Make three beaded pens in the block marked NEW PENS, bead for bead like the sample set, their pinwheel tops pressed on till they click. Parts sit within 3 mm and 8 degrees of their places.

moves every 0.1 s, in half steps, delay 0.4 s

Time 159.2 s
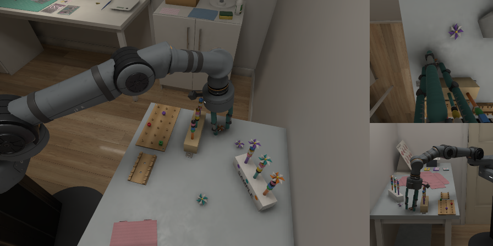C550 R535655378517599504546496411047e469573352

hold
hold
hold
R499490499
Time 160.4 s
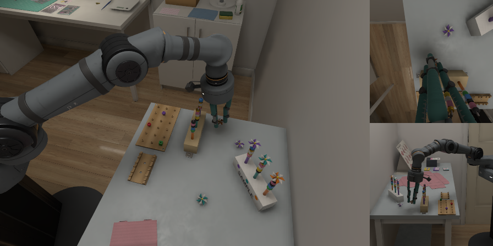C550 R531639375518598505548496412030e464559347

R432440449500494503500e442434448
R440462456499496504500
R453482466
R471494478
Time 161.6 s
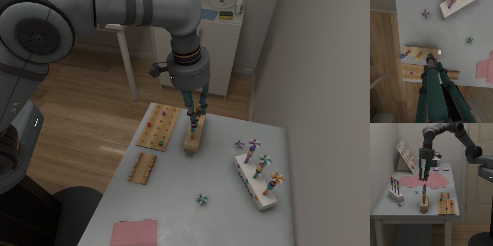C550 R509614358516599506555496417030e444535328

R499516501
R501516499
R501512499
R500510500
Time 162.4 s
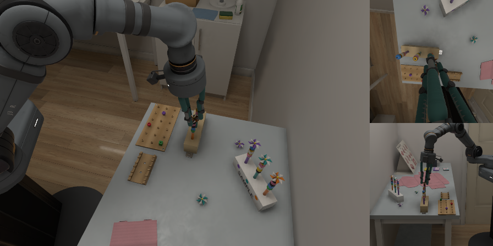C550 R507620359517598507555496416030e444535328

R500492500
hold
R497498500499500501500
hold
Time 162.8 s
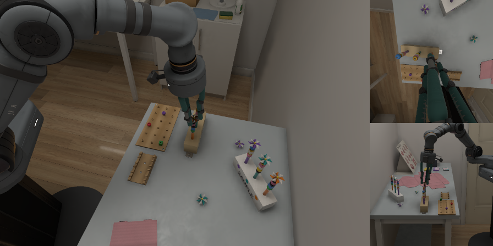C550 R507620359514599506555497416030e445536329

hold
hold
R497504500500502503500
R497508500500504503500
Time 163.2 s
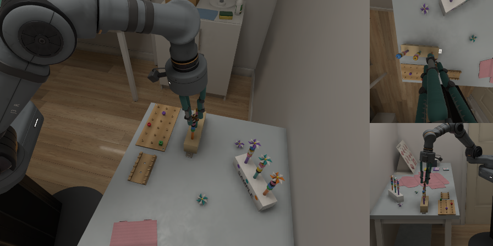C550 R507619359514599506555497416030e445536329

R497508500
R497504500500502500510
R497502500500502497500
R499502501501500496500
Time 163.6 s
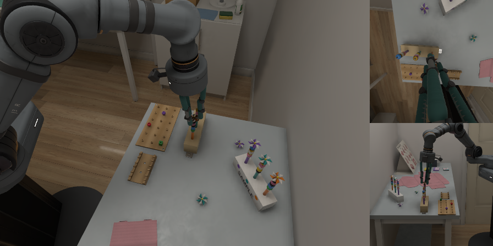C550 R507620359514599506554497416030e445536329

R499500501
hold
R501500501500500500492
hold
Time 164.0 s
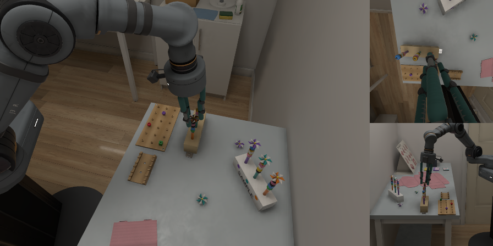C550 R507621360516599506553497415040e444535329

R500500500
hold
hold
hold
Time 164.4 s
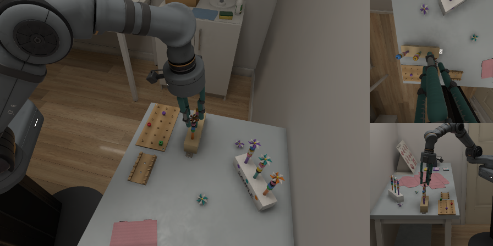C550 R507621360516599506552497415037e443535328

R503500497500506500500
R503500494499510499500
hold
R500500500500502500500
hold
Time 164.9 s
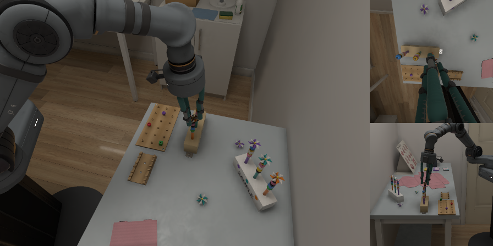C550 R507621359516599506552497415032e443535328

R500500503500500500503
hold
R500500503
hold
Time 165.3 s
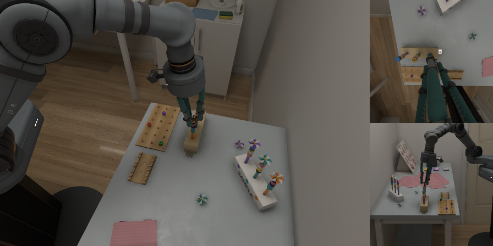C550 R507621359517598505548496413032e443535328

hold
hold
R500500500500500500507
hold
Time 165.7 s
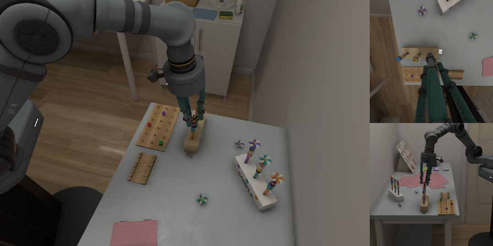C550 R507621359517598505549496413035e443535329

hold
hold
hold
hold
R500498500
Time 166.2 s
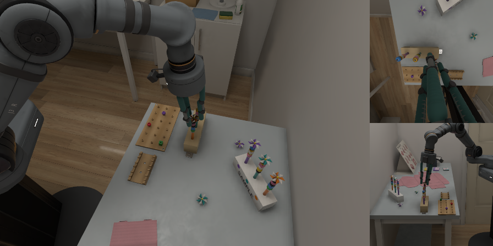C550 R507621359517598505548496413035e443535329

R500482500
R506468500
R525470499
R550486500500500500500
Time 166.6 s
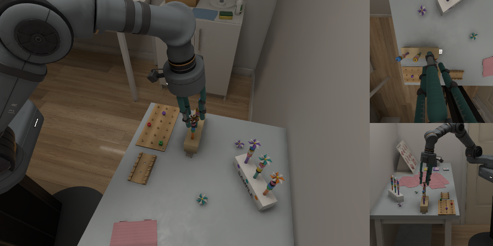C550 R507621359517598505548496413042e443535329

R578514500501500496500
R595538499501500490511
R596556498500500486500
R595568499501498484500
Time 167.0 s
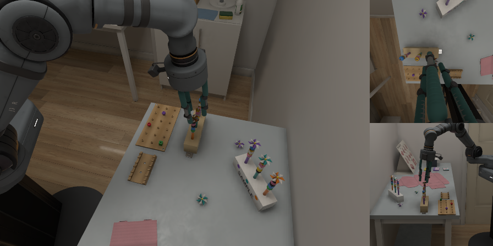C550 R511615359517598505548496413042e447536330

R591576501501498484500
R586580499500498483500
R578582500501498484500e541580506
R569578500503500489500
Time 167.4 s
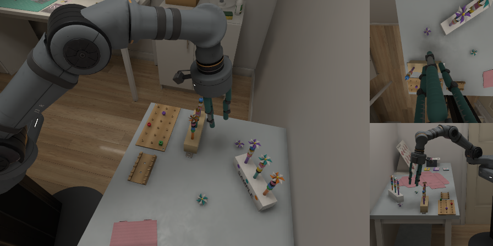C550 R530624359523597505548493413049e460549334

R554562499501500493500
R538542503
R520520502
hold
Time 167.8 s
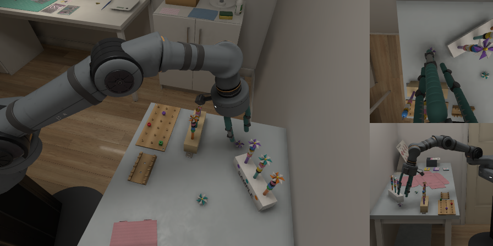C550 R548641359531595506549489413053e470567337

hold
hold
R500514500
R498524496
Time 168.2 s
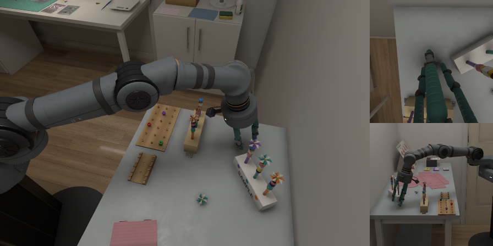C550 R554649359533594506549489413053e473574339

R498526496
R500520497
R500512500
hold
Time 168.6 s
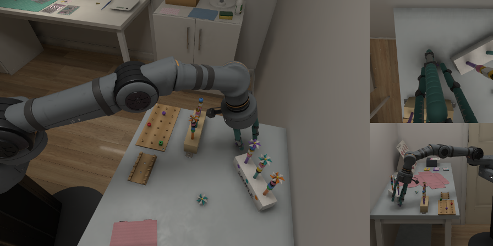C550 R554651359533594506549489413053e473575338

hold
R499500501500500500477
hold
R500500500
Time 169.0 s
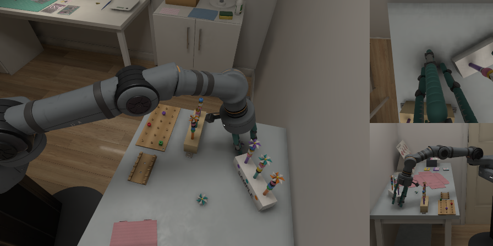C550 R554654358533594506549489413053e473576338

hold
hold
hold
hold
R500500500500500500494
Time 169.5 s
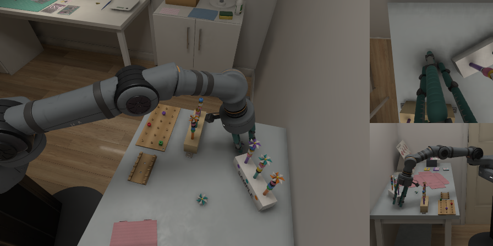C550 R554654358533594506549488413037e473576338

R497500500
R483498498
R467498494
R460498490
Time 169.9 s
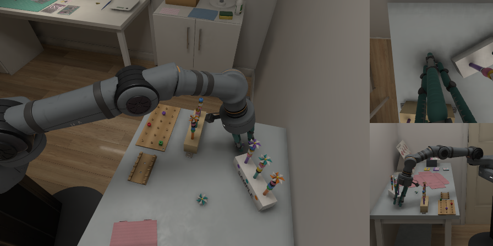C550 R554654358533594506549489413035e473576338

R456500491500500500500e468470475
R457502492e473478479
R460502492
R470500499
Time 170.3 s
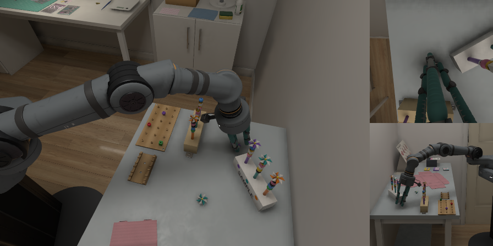C550 R549654357534594506549488413035e470572336

hold
R476500502
hold
R476502505
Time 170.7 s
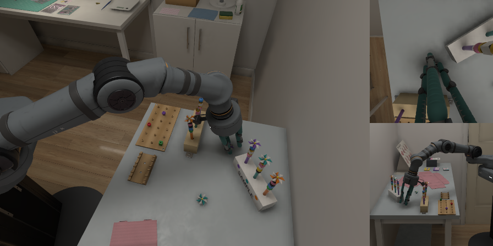C550 R543654355533594505547488413035e465566332

R510500504
R521506504
R528504502
R525504499498502493519
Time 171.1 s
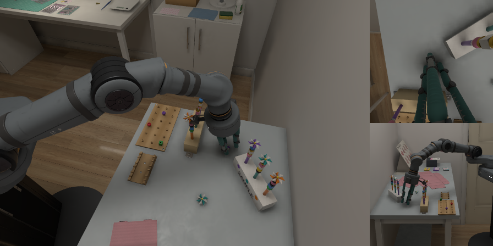C550 R540654355531595507549491413034e465566331

R516502501
hold
hold
hold
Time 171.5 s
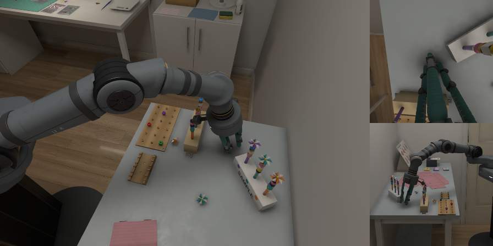C550 R544654356532594507549489413035e467568332

hold
R500500500499500501500
R501492499497500506500
R503482500497500511500
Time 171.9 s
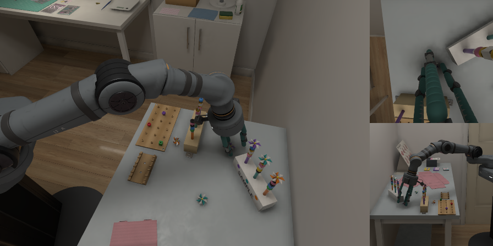C550 R545654356534594506548489413053e467568332

R504474501498500517500
R503474503496500518500
R500484506497500511500
R497496503499500504500
hold
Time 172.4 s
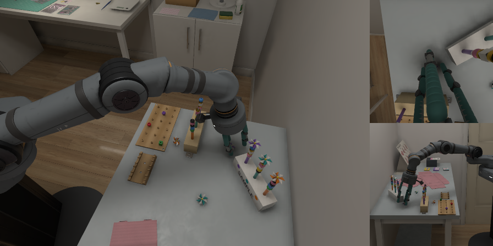C550 R545652355528596505549490413053e470569336

hold
hold
R501500501
R494502500500506503493
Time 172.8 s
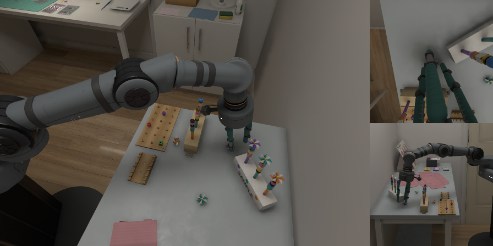C550 R545649356521598504550493414053e473572339

R480508500502514507500
R477508503504516507500
R487502502
hold
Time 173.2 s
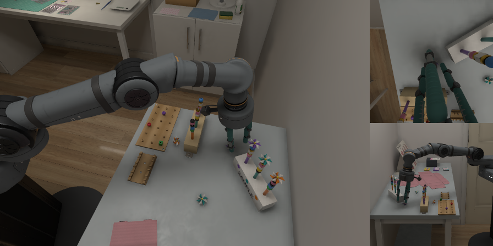C550 R545649356520598504549493413053e473572339

hold
R500500500499500501500
hold
hold
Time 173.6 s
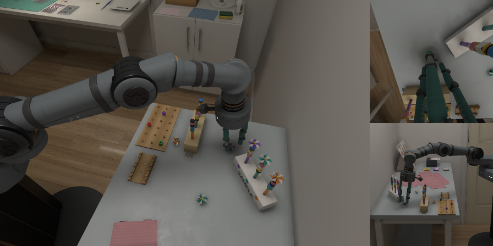C550 R542650356517598504542496409046e472571339

R500514500
R501526499e498516496
R501528499e500522494
R500520500500500500460
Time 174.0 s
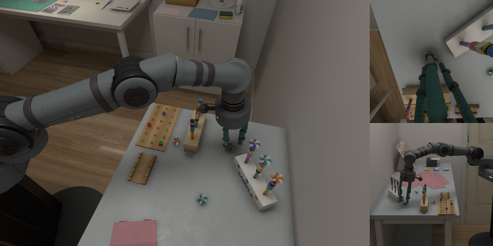C550 R542650356517599504542496409046e472571339

R500510500500500500460
R499504501501500499460
R500500500501500499460
hold
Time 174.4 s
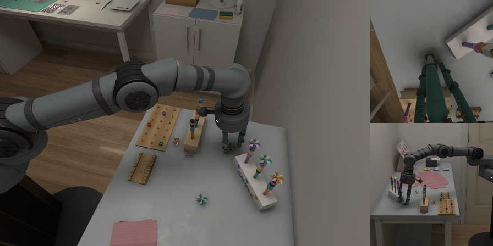C550 R542655356517599503542496409046e473575339

hold
hold
hold
R499498501
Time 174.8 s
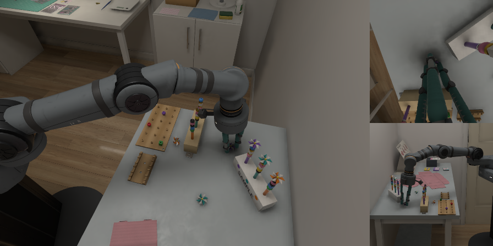C550 R542655356517598504542496409031e473574338

R496482504
R490462510499502501500
R475438523499510501500
R463422536499522501500
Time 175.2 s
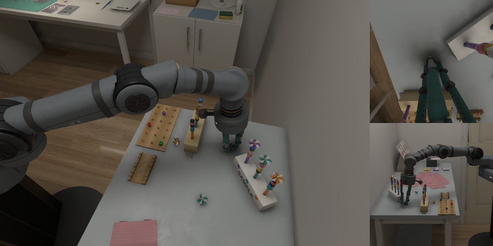C550 R542655356517598504542496409030e472574338

R453414543499538501500
R447414549500550503500
R446418554500554503500
R445420555499554501500
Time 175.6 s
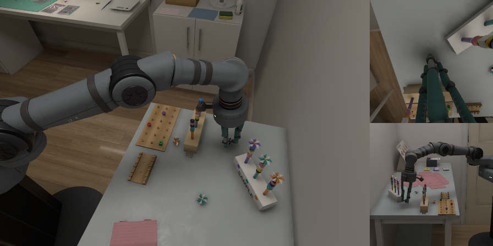C550 R539645360518598503537496407030e468564340

R442428558499546501500
R442440558499534501500
R453462546499518501500
R467482532
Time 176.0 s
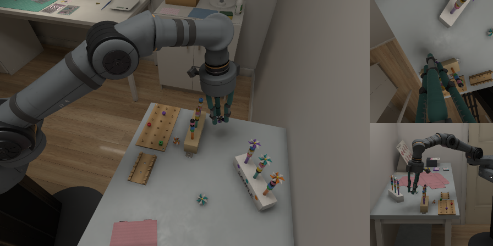C550 R528627371517598497501497400030e460552349

R485494516499502501500
hold
R499502501
hold
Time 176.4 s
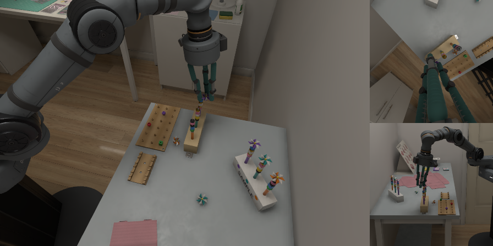C550 R517615382516598493481497402030e454546355

hold
R500506511501500499500e499508499
R500512520501500496500e496510502
R500516514501500496500
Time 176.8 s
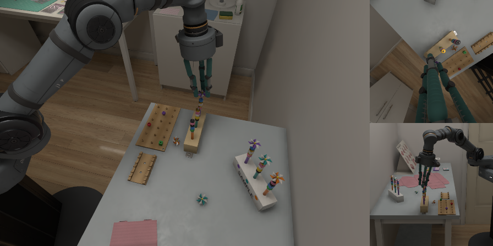C550 R515615383516598493480496402030e454546356

R499518507503500497500
R500516500
R499514499
R499512501500500500500
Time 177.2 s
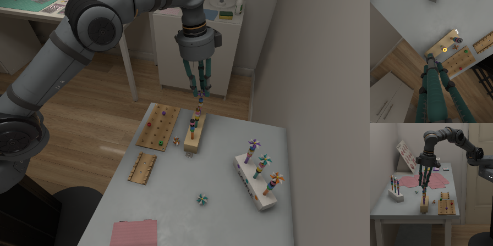C550 R515617386518598493480497402030e453547357

R499510501
R499508501
hold
R500500500502500504500
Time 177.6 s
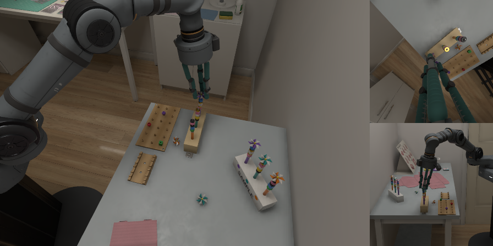C550 R515620386519598494480498402030e453548356

R497494500504500507500
R496492502504500507500
R496494502
hold
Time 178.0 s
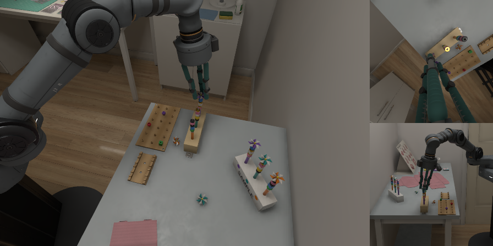C550 R515620386519598494480498402030e453548356

hold
R496506502500502503500
R497510500500504503500
hold
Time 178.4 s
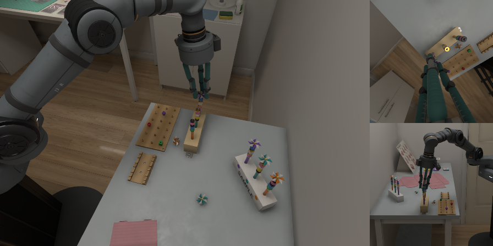C550 R515619386517598496480499402030e454548355

R496502502501502501510
R496502502500502500500
R499502501497500497500
R501500501497500497500
